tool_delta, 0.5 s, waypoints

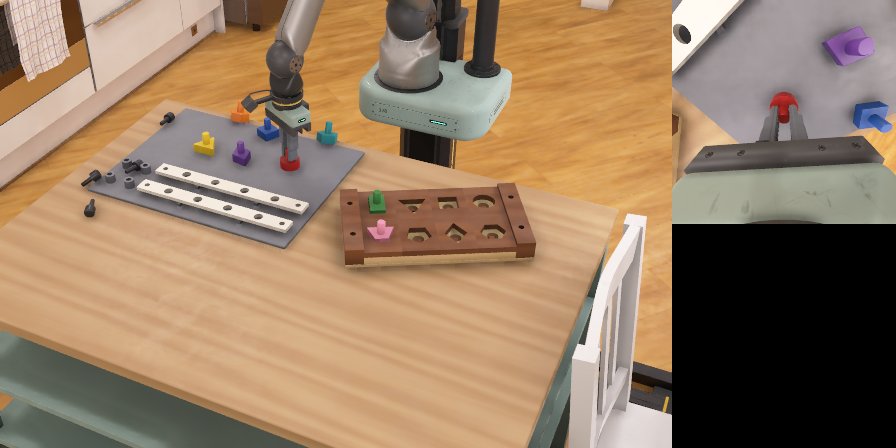R -116 1055 1661, 0 100 0, -57 0 82, 14. Camera 1098, -1 60 80, 100 1 0

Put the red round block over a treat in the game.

R494491479500500498486
